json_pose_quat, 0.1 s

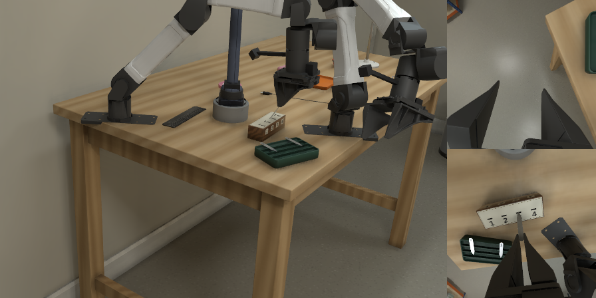R 105 127 90, 2 8 -100, -86 51 3, 9. L 323 323 104, 51 -23 -83, -82 -42 -38, 75. Camera 1481 -11 565, -91 0 -41, -3 100 5
{"right": {"position": [0.105, 0.127, 0.090], "rotation": [0.028, -0.494, 0.868, 0.032], "gripper": 0.009}, "left": {"position": [0.323, 0.323, 0.104], "rotation": [0.048, -0.792, 0.537, -0.287], "gripper": 0.075}}

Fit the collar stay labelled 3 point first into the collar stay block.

{"right": {"position": [0.105, 0.128, 0.089], "rotation": [0.028, -0.494, 0.868, 0.033], "gripper": 0.008}}
